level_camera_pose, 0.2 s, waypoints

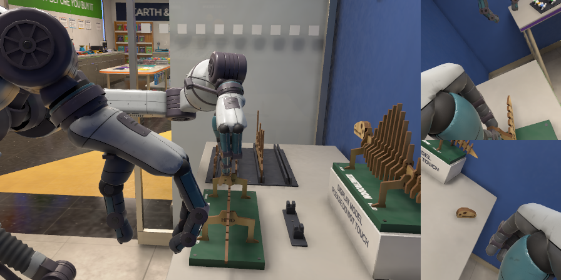R -73 240 404, 0 100 -1, 100 0 -7, 50, tips 22 23 153, 30 93 155, 6 94 154. L 42 282 764, 0 100 -8, -17 8 98, 0, tips 21 -46 153, 25 -68 155, 9 -56 79. Base. Camera 489, 0 28 96, 100 -1 0
R482560351500600499600500493050t500500500i500500500m500500500 L510571441500600492483508598000t500500500i500500500m500500500 B500500500

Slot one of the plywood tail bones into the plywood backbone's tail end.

L510573428501600492488508599000t501493498i501507498m500501501
